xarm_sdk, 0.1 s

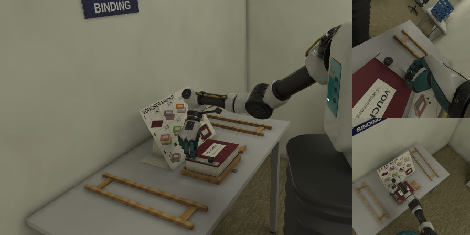R 476 -437 96, 0 0 -100, 24 97 0, 15, tips 15 33 124, 25 65 125, 6 62 124, -10 40 62, -21 40 56. Base. Camera 235 659 696, 25 -90 -36, -97 -23 -9
arm.set_servo_cartesian([476.2, -436.8, 96.5, 179.9, 0.2, 165.8])
arm.set_gripper_position(137)
arm.move_thumb(14.8, 32.7, 123.6)
arm.move_index(24.8, 64.6, 125.0)
arm.move_middle(6.2, 61.6, 124.4)
arm.move_ring(-9.8, 39.7, 61.7)
arm.move_little(-21.1, 39.6, 55.6)
base.move(0.0, 0.0, 0.0)

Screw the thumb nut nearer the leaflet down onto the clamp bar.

arm.set_servo_cartesian([475.4, -436.9, 95.7, 180.1, -0.1, 159.5])
arm.set_gripper_position(5)
arm.move_thumb(16.8, 49.2, 118.1)
arm.move_index(22.2, 55.1, 122.1)
arm.move_middle(6.1, 54.6, 121.4)
arm.move_ring(-9.8, 39.7, 58.7)
arm.move_little(-21.0, 40.0, 54.2)
base.move(0.1, -0.1, 0.0)
